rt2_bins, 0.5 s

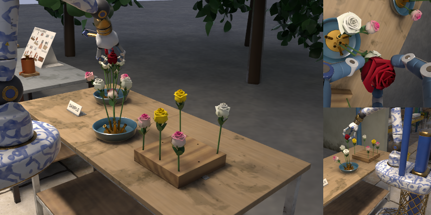R 528 106 305, 42 37 -83, 90 -7 42, 46, tips 0 -29 146, 27 16 146, -27 16 146. Base. Camera -237 -1074 611, 62 70 -35, 75 -66 2

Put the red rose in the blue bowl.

0 131 131 123 130 128 128 200 128 128 128 128 129 128 128 128 128 128 128 128
